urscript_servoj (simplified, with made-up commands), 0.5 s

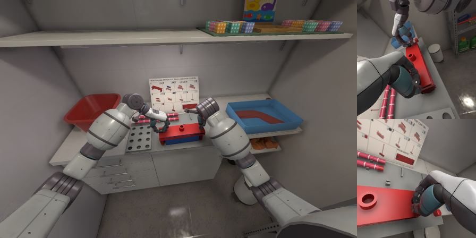R joints 32 26 -21 115 6 -103 48, 648 -238 993, -1 0 -100, 90 -44 -1, 21, tips 21 37 153, 30 80 155, 6 77 155. L joints 49 26 -38 97 70 -85 -37, 640 28 994, -1 0 -100, -13 99 0, 21, tips 22 -36 153, 30 -77 155, 5 -76 154. Torso joints 564. Base. Head -8 42. Camera 118 -12 1551, 73 -10 -67, -14 -99 0
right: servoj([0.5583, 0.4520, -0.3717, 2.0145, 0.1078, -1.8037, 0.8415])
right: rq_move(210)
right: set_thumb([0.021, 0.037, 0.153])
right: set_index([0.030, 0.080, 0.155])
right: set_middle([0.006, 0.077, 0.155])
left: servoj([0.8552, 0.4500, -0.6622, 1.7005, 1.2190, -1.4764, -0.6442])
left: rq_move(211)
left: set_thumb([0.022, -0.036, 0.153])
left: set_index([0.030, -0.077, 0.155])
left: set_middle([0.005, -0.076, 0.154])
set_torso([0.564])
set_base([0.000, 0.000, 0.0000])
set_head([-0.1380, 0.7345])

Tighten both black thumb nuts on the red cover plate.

right: servoj([0.5600, 0.4506, -0.3735, 2.0175, 0.1064, -1.8105, 0.8414])
right: rq_move(243)
right: set_thumb([0.023, 0.044, 0.152])
right: set_index([0.029, 0.075, 0.153])
right: set_middle([0.006, 0.075, 0.154])
left: servoj([0.8532, 0.4526, -0.6607, 1.7071, 1.2215, -1.4783, -0.6407])
left: rq_move(243)
left: set_thumb([0.022, -0.043, 0.151])
left: set_index([0.030, -0.070, 0.153])
left: set_middle([0.006, -0.073, 0.153])
set_base([0.000, 0.000, -0.0005])
